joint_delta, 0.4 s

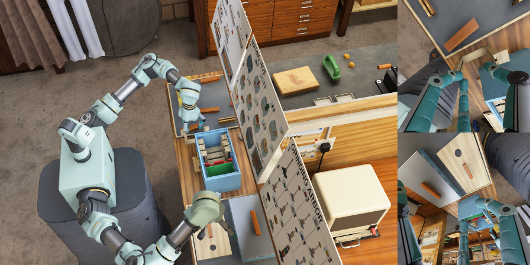R joints 129 56 -98 83 -100 122 54, 484 -321 229, 13 34 -93, -50 84 23, 101, tips 0 -109 130, 29 16 146, -29 17 147. L joints 112 34 -91 98 -109 127 22, 456 158 115, -11 0 -99, 99 2 -11, 31, tips 0 50 147, 9 -5 147, -9 -5 147. Torso joints 234. Base. Camera 414 -936 1527, 5 60 -80, 98 -16 -7

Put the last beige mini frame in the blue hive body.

R500500500500500500500501t500500500i500500500m500500500 L488505496506497484476501t500500500i500500500m500499500 B500500500
